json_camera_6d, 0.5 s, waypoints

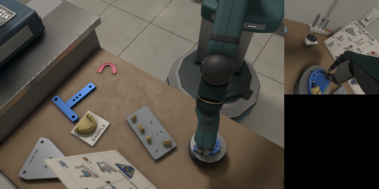R 172 146 730, 8 53 85, -30 82 -48, 1, tips 16 36 124, 16 60 125, 7 45 63. Camera 797, -9 -52 -85
{"arm": {"position": [0.172, 0.146, 0.730], "rotation": [0.949, 0.218, -0.228, -0.304, 0.823, -0.480], "gripper": 0.001, "thumb": [0.016, 0.036, 0.124], "index": [0.016, 0.060, 0.125], "middle": [0.007, 0.045, 0.063]}}

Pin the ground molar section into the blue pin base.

{"arm": {"position": [0.172, 0.148, 0.734], "rotation": [0.949, 0.217, -0.228, -0.304, 0.823, -0.480], "gripper": 0.000, "thumb": [0.017, 0.046, 0.121], "index": [0.018, 0.049, 0.122], "middle": [0.007, 0.045, 0.063]}}
